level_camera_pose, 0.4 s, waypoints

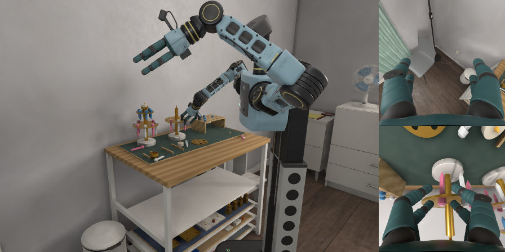R -19 458 1711, -41 78 48, -76 0 -65, 34, tips 18 -25 131, 19 25 131, -19 25 131, -19 -25 131. L -123 39 774, -84 54 1, 1 0 100, 112, tips 19 66 131, 19 -66 131, -19 -66 131, -19 66 131. Base. Camera 606, 0 28 96, 100 0 0
R495615678459578548424500435034t500500500i500500500m500500500r500500500 L469510443416554501501500600112t500500500i500500500m500500500r500500500 B500500500

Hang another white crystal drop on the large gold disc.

R496609675463580547421501438024t500503500i500496499m500497499r500504500 L469510444416554501501500600112
